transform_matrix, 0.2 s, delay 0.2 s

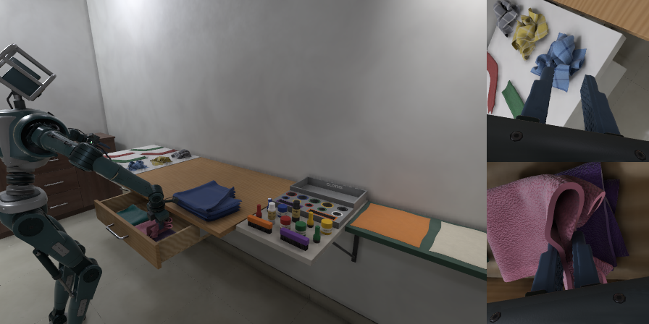R 359 -499 775, 18 31 -93, 1 -95 -31, 11. L 452 282 1002, 79 -18 -58, -61 -29 -74, 29. Base. Camera -163 -1512 1403, 71 64 -29, 67 -74 -1
right matrix: 0.984 0.012 0.177 0.359 -0.045 -0.949 0.312 -0.499 0.171 -0.315 -0.934 0.775; gripper: 0.011
left matrix: 0.035 -0.608 0.793 0.452 -0.939 -0.291 -0.181 0.282 0.341 -0.739 -0.581 1.002; gripper: 0.029
base: 0.000 0.000 0.000

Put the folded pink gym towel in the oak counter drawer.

right matrix: 0.984 0.011 0.176 0.361 -0.047 -0.945 0.323 -0.512 0.170 -0.327 -0.930 0.761; gripper: 0.007
